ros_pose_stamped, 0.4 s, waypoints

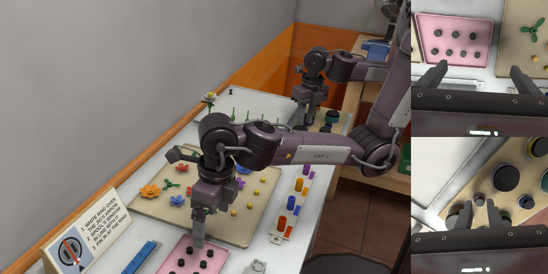R 328 -144 53, 0 0 -100, -65 -76 0, 25. L 380 482 91, 0 0 -100, 0 -100 0, 110. Base. Camera 149 1059 662, 35 -79 -51, -90 -43 5
right_pose: {position: {x: 0.3282, y: -0.1439, z: 0.0534}, orientation: {x: -0.938, y: 0.346, z: 0.001, w: 0.001}}
right_gripper: {position: 0.0248}
left_pose: {position: {x: 0.3799, y: 0.4816, z: 0.0913}, orientation: {x: 1.000, y: 0.000, z: -0.001, w: 0.001}}
left_gripper: {position: 0.1100}
base: {forward: 0.0000, left: 0.0000, turn_left: 0.000}

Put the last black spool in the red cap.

right_pose: {position: {x: 0.3806, y: -0.1703, z: 0.0779}, orientation: {x: -0.950, y: 0.313, z: -0.012, w: -0.004}}
left_pose: {position: {x: 0.3800, y: 0.4816, z: 0.0913}, orientation: {x: 1.000, y: 0.000, z: -0.001, w: 0.000}}
